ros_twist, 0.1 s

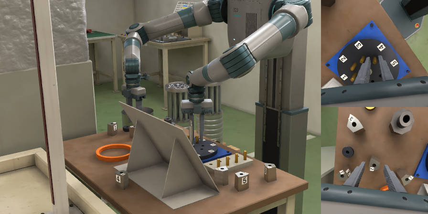R 559 -263 79, 0 0 -100, -9 100 0, 60. L 419 24 50, 0 0 -100, -85 52 0, 26. Base. Camera 1532 1497 725, -51 -81 -28, -84 54 -3

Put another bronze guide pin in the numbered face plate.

right_twist: {linear: {x: 0.000, y: 0.000, z: 0.000}, angular: {x: 0.00, y: 0.00, z: 0.00}}
right_gripper: {position: 0.060}
left_twist: {linear: {x: -0.002, y: 0.003, z: 0.021}, angular: {x: 0.00, y: 0.00, z: 0.00}}
left_gripper: {position: 0.026}
cmd_vel: {linear: {x: 0.000, y: 0.000}, angular: {z: 0.00}}
